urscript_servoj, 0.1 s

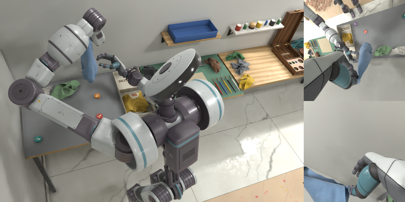R joints 31 21 -22 100 129 -10 -1, 747 -43 331, 25 91 33, 96 -28 5, 41, tips 21 27 153, 29 88 154, 6 88 154. L joints 110 35 -67 110 77 -89 -94, 718 29 597, 91 -5 -41, 39 38 84, 0, tips 19 -51 153, 30 -61 154, 6 -58 153. Torso joints 524. Base. Camera -381 511 1531, 45 -42 -78, -58 -81 10
servoj([0.5375, 0.3743, -0.3814, 1.7537, 2.2535, -0.1829, -0.0103]) # right
rq_move(168) # right
set_thumb([0.021, 0.027, 0.153]) # right
set_index([0.029, 0.088, 0.154]) # right
set_middle([0.006, 0.088, 0.154]) # right
servoj([1.9237, 0.6023, -1.1695, 1.9217, 1.3422, -1.5492, -1.6373]) # left
rq_move(255) # left
set_thumb([0.019, -0.051, 0.153]) # left
set_index([0.030, -0.061, 0.154]) # left
set_middle([0.006, -0.058, 0.153]) # left
set_torso([0.524])
set_base([0.000, 0.000, 0.0000])

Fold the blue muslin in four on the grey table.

servoj([0.5359, 0.3609, -0.3744, 1.7565, 2.2539, -0.1792, -0.0100]) # right
rq_move(167) # right
set_thumb([0.021, 0.026, 0.153]) # right
set_middle([0.006, 0.089, 0.154]) # right
servoj([1.9289, 0.6013, -1.1664, 1.9185, 1.3460, -1.5544, -1.6396]) # left
set_thumb([0.026, -0.082, 0.138]) # left
set_index([0.028, -0.039, 0.144]) # left
set_middle([0.007, -0.050, 0.148]) # left
set_base([0.000, 0.000, -0.0001])
